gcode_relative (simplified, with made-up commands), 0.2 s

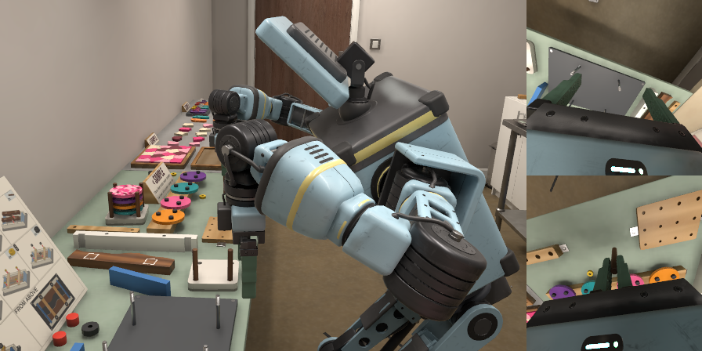R 417 -347 133, -1 -1 -100, 14 99 -1, 11. L 401 384 202, 0 0 -100, 0 100 0, 110. Base. Camera 448 1102 604, -10 -94 -32, -100 10 2

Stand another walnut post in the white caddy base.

T1 G91 G1 X10.1 Y47.7 Z0.1 A0.0 B0.0 C0.0 S0.0
